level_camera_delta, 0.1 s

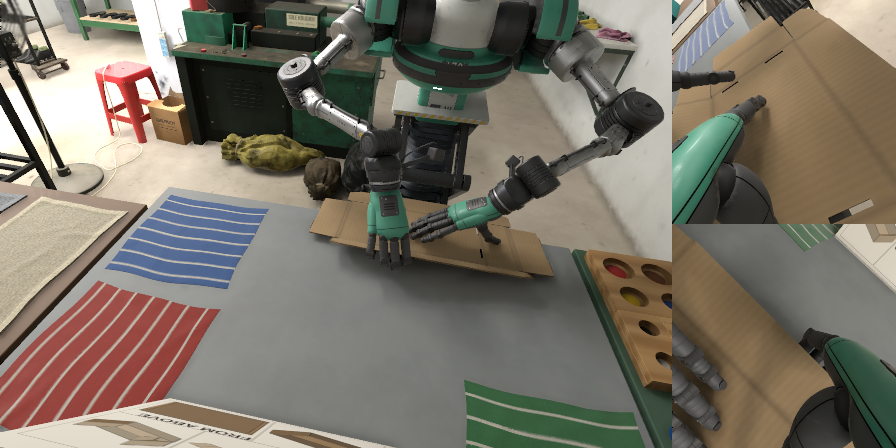R 149 534 561, 13 97 18, 7 18 -98, 96, tips 18 -31 114, 23 82 105, 4 84 111, -13 78 106, -33 70 92. L 298 561 616, 2 100 -2, 98 -2 -19, 96, tips 18 38 105, 27 -144 97, 7 -155 100, -15 -145 98, -39 -125 83. Base. Camera 1357, 3 65 76, 100 -5 0

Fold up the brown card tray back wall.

R499499489499500501499t500500500i500499501m500500500r500500500l503497499 L501510489501496498500t497499502i500500500m493506507r499504504l500500499 B500500500
